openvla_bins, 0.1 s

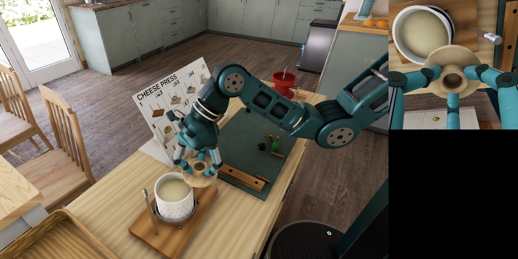R 14 95 579, 4 79 61, 95 -22 23, 36, tips 0 -27 151, 22 13 151, -23 13 151. Base. Camera 626, -3 -79 -61

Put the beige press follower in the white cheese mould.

115 133 130 129 126 126 36 128 128 128 128 128 128 128 128 128 128 128 128
